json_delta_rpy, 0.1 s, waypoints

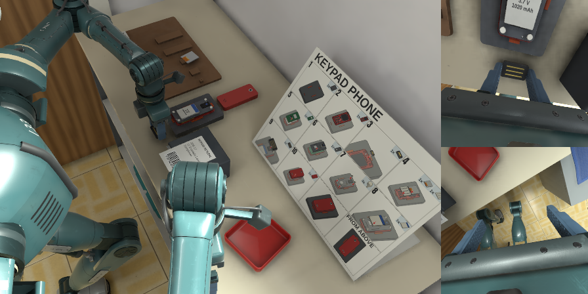R 374 -182 220, 0 0 -100, 0 -100 0, 110. L 330 262 25, 0 0 -100, 29 -96 0, 44. Base. Camera 348 -430 841, 13 58 -80, 98 -21 0

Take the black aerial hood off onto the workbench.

{"right": {"position": {"x": 0.0, "y": 0.0, "z": -0.1}}, "left": {"position": {"x": -1.3, "y": -0.1, "z": -11.5}, "rotation": {"roll": -0.2, "pitch": -0.2, "yaw": -0.2}, "grip": 0.28}, "base": {"forward": -0.7, "left": 0.4, "turn_left": 0.0}}
